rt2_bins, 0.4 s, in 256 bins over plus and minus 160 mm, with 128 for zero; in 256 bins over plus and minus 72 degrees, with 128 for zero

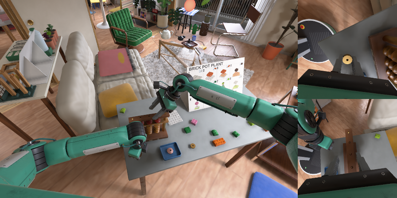R 565 40 987, -18 55 -82, 92 38 5, 50. L 422 96 824, 1 -1 -100, 98 -21 1, 26. Base. Head 7 47. Camera 135 11 1550, 67 8 -74, 12 -99 0

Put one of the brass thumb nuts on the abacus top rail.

0 113 48 117 126 103 166 138 146 135 199 128 129 135 255 128 128 128 128 128
